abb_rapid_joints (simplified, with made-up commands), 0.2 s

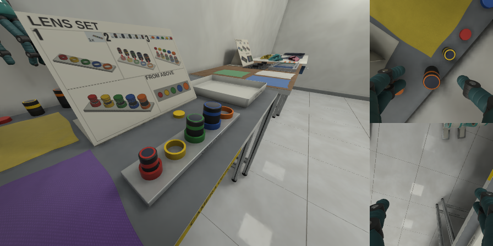R joints 82 83 -38 115 104 -108 -35, 412 -295 255, 1 0 -100, 0 100 0, 126, tips 0 -75 146, 12 74 147, -12 74 147. L joints 79 107 -72 80 -72 83 95, 409 607 175, 1 -1 -100, -21 98 -1, 79, tips 0 49 145, 12 -48 147, -12 -47 147. Torso joints 447. Base. Head 20 32. Camera 189 31 210, 80 29 -53, 34 -94 0
T_ROB_R: MoveAbsJ [82.0,82.7,-37.8,115.0,104.2,-107.8,-34.7], v10, fine, tool0;
T_ROB_R: g_MoveTo 126.1;
T_ROB_R: Set_thumb [0.0,-74.9,145.6];
T_ROB_R: Set_index [11.5,73.6,146.7];
T_ROB_R: Set_middle [-11.5,73.6,146.7];
T_ROB_L: MoveAbsJ [79.4,106.6,-71.8,80.0,-71.8,82.8,95.3], v10, fine, tool0;
T_ROB_L: g_MoveTo 79.2;
T_ROB_L: Set_thumb [0.0,48.7,145.4];
T_ROB_L: Set_index [11.5,-47.8,146.7];
T_ROB_L: Set_middle [-11.5,-47.4,146.8];
Set_torso [447.2];
Set_base [0.0,0.0,0.0];
Set_head [19.9,32.0];

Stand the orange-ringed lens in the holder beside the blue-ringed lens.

T_ROB_L: MoveAbsJ [79.9,101.6,-71.4,74.2,-73.9,83.7,102.9], v150, fine, tool0;
T_ROB_L: g_MoveTo 79.9;
T_ROB_L: Set_thumb [0.0,49.0,145.4];
T_ROB_L: Set_index [11.5,-48.4,146.5];
T_ROB_L: Set_middle [-11.5,-47.8,146.8];
Set_head [19.8,32.0];
